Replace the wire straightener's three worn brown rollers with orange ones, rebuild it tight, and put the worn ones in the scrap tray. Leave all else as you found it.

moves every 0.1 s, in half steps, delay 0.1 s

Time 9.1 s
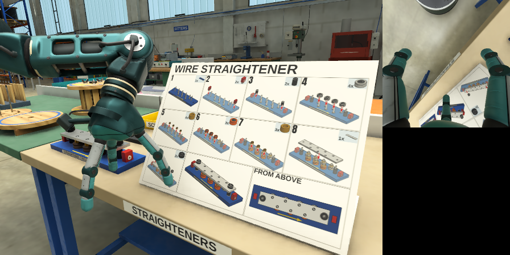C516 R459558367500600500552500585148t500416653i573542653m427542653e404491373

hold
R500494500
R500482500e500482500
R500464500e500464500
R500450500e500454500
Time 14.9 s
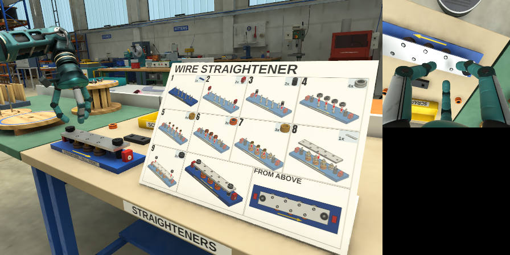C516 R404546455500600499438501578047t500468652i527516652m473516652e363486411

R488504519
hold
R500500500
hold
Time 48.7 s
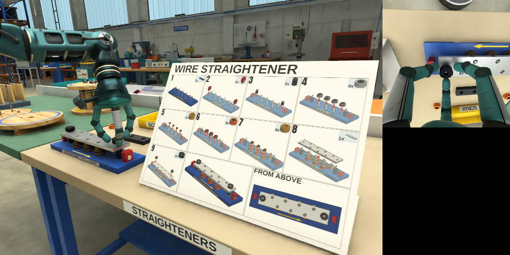C516 R443554424498600509472491596036t500474652i523513653m477513652e389482395

R498498500500628502500
R498498500500628502500
R500498500500626502500
R500498500500626502500
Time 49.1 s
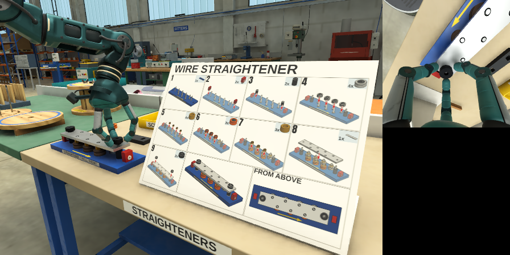C516 R442554424506600507558491581037t500473652i523513653m477513652e400470398

R500500500500628500500
R500500500502626500500
R500500500502626500500
R500500500502626500500
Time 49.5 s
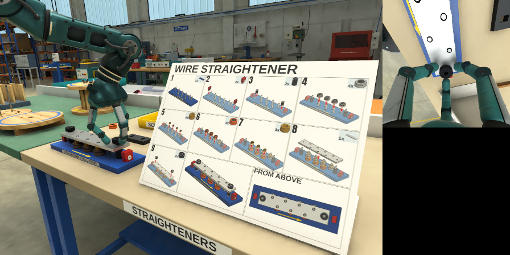C516 R442554424509600500599491506037t500473652i523513653m477513652e402471393

R500502500502626500500
R500502500502626498500
R502500500500628498500
R500500500500628500500
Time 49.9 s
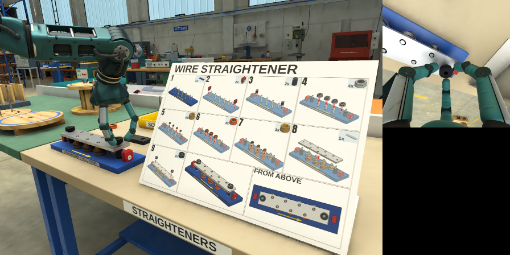C516 R443554424506600493568491427037t500473652i523513653m477513652e394483385

R500500500500628500500
R500502500500626498500
R500500500500624498500
R500500500500608498500
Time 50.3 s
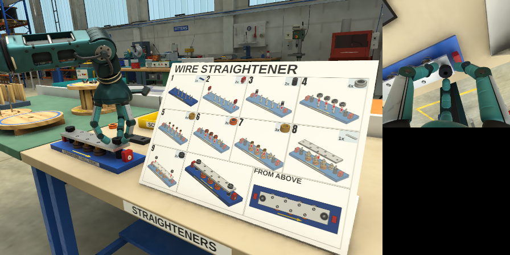C516 R443554424498600491485490402037t500473652i523513653m477513652e383491380

R502500500500588498500
R500502500500552498500
R500500502500520498500
hold
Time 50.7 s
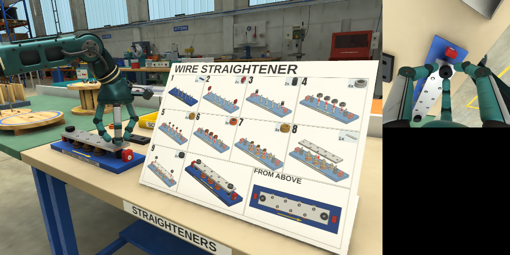C516 R443554424494600494431491429037t500473652i523513653m477513652e378494380

hold
hold
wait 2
R498500498
hold
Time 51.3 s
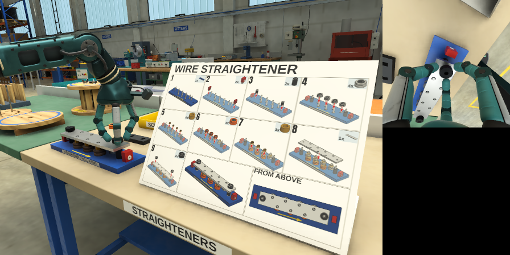C516 R443554424494600494430492429037t500473652i523513653m477513652e378494380

R500500498
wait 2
Rt500504501i495497500m504498500
hold
Rt500504500m504498500
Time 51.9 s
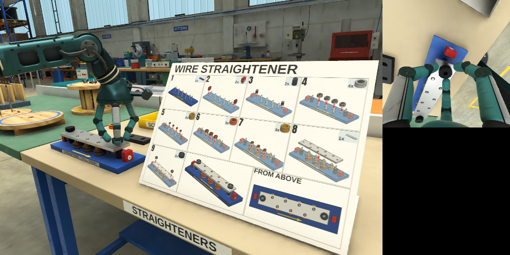C516 R443554424494600494430491429035t500474652i522513653m477513652e378494380

R500500502500498500500t500506500i495497500m504498500
Rt500501500i495497500m504498500
R500500500500492500500t500501499i499499499m501499499
R500500500500468500500t500509495i488493493m512493494
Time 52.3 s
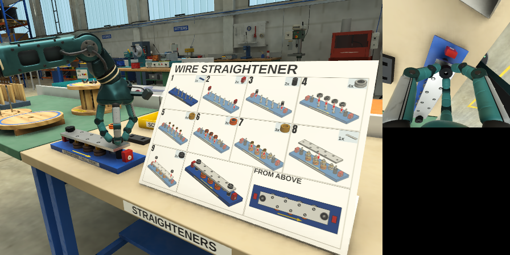C516 R443554424494600494430492429026t500478653i518510653m481511653e378494380

R500502500500436500500t500519491i478487486m522487487
R498500500500404502500t500524487i472484480m528484481
R498498500500384502500t500523488
R498500500500374500500
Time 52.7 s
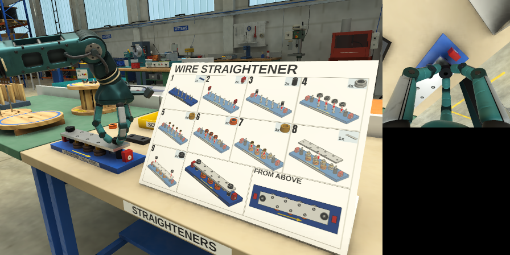C516 R443554424497600491464491407023t500479652i516509652m483510652e381493379

R498498500500374500500i473484481
R498498498500374500500
R498498498500374502500
R498498498500372502500
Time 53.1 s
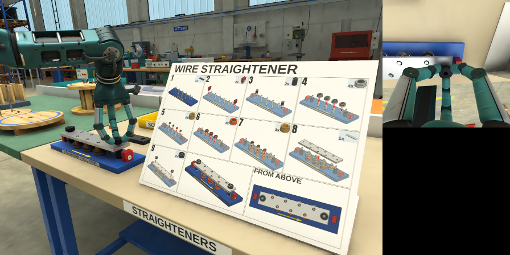C516 R443554424505600492548490413022t500479652i516509652m483510652e390487383

R498498498500372502500
R498498498500372502500
R498498498498374500500
R498498498498374500500
